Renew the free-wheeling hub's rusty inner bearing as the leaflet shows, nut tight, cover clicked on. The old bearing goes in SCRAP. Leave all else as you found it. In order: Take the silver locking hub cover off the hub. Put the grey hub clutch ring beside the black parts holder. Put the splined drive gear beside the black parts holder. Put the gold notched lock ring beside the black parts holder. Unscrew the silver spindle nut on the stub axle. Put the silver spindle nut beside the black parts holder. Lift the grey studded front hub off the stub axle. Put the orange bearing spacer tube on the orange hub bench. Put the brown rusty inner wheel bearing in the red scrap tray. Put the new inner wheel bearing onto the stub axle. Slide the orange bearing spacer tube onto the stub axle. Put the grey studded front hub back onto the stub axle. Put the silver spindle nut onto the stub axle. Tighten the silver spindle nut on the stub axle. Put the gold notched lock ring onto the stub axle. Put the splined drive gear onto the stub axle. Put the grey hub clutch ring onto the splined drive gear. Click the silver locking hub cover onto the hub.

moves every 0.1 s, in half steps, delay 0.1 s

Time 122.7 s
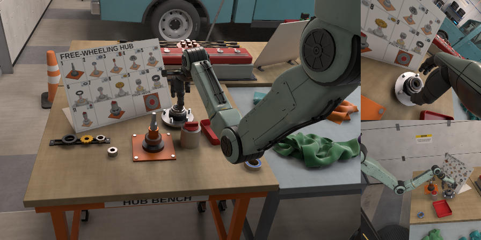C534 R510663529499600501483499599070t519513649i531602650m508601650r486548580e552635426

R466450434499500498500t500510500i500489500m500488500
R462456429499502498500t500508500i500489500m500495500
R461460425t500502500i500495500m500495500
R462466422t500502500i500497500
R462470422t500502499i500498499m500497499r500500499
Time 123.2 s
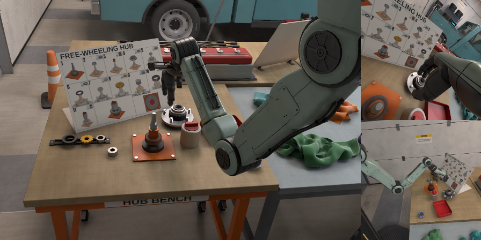C534 R500651509500600501484499599049t519522649i531590650m508590650r486548580e548638417

R459476421t500501500i500499500m500499500r501500500
R459486421t500501500r501500500
R465506430497502499500r500500501
R473528446r499500500
R485562472
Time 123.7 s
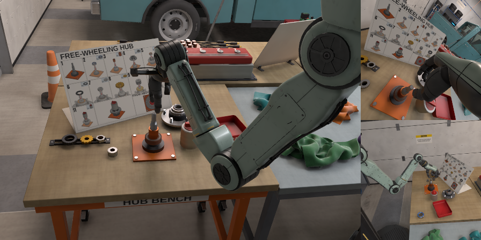C534 R491650490500600501486499599046t519524649i531589650m508589650r487548580e547641407

R495590491
R500596500
R500586500t500502500i500498500m500498500
R499558498t500505500i500494500m500495500
R501530497501502502500t500505500m500494500
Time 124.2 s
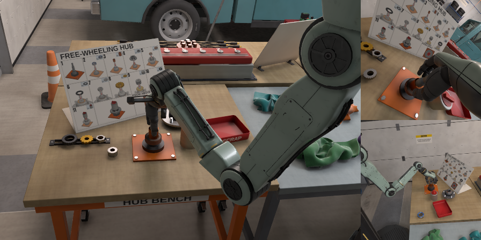C534 R490671489501600500485500599044t519525649i531588650m508588650r486548580e552644401

R500512500t500505500i500494500m500495500
R501506502t500505500i500494500m500494500
R503502501500498500500t500505500i500494500m500494500
Rt500500499i500494500m500494500
R500500500i500494500m500499500
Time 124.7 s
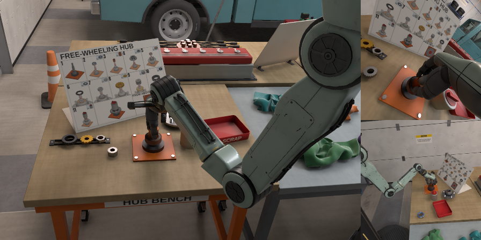C534 R490674489500600500485500599030t520530649i531578650m509579651r486548580e553645399

Rt500505499i500498499m500498499
Rt500511498i499498499m499496498r500500498
Rt501515497i499497498m499494497r500500496
R500498500t501512498m500495498
R500494500t501510498r500500496
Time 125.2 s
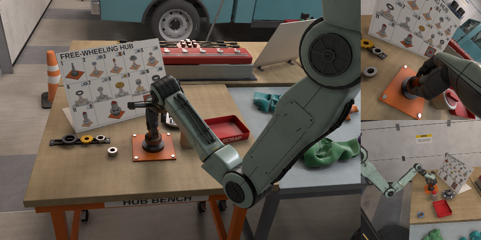C534 R490674489500600500485500599027t520531648i531577650m508578650r486549576e553645399

R501486502r500500497
R500462500t500510498r500500497
R500436500t500511498i499495499r500501497
R500420500t500513497m499494498r500501497
R500412500t501514497i499494499m499493498r500501497
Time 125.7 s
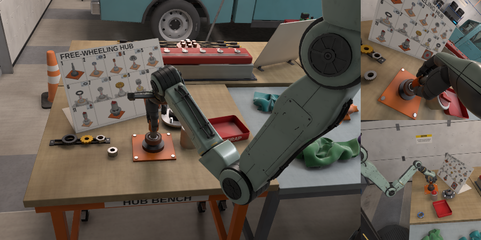C534 R490661489500600501485499599027t520531649i531577650m508578650r486549572e550644403

R500410500r500501497
R497414503r500501497
R482442513r500501498
R464476524
R446512533
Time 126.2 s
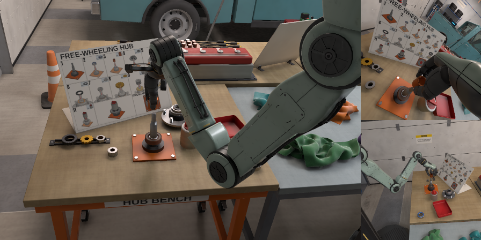C534 R486644492500600500485500599027t520532649i530577650m508579650r486551568e542638412

R436538539
R436552539
R442558539
R446564538
R449568534
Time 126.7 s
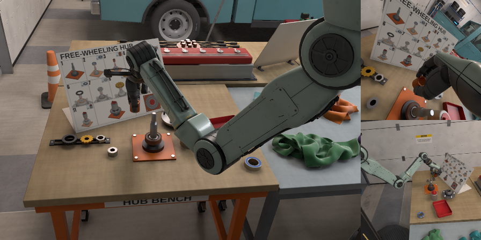C534 R469658502501600499485501599027t520532649i530577650m508579650r486551568e534633417

R451572529
R455576528
R465578522
R478576515
R490562506
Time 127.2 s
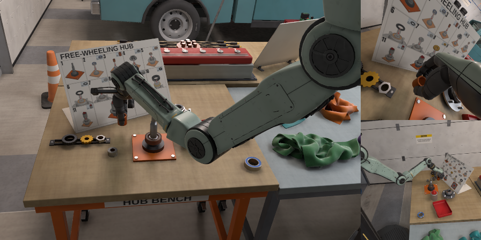C534 R459677509501600499485501599027t520532649i530577650m508579650r486551568e529629420

R498544501
R500526500
R502514499
hold
hold
